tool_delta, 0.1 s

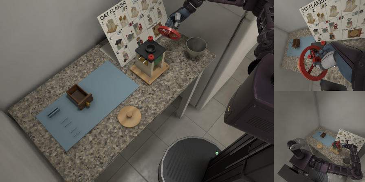R 152 728 736, -37 40 -84, -56 63 54, 16, tips 13 25 105, 19 53 105, 4 53 105, -9 36 47, -18 35 43. Base. Camera 1001, 0 87 50, 100 0 0

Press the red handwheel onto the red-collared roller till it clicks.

R478530489504515507485t501520493i498488496m500490496r500500500l500500500 B500500500
